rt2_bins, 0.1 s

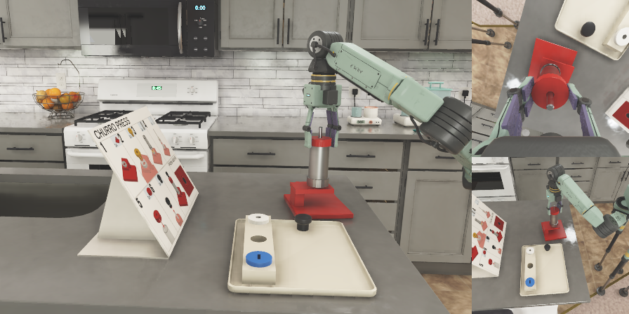R 673 97 191, 0 0 -100, 83 56 0, 58. Base. Camera 643 1209 400, 22 -95 -23, -97 -23 1

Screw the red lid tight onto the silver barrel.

0 128 128 128 128 128 86 144 128 128 128
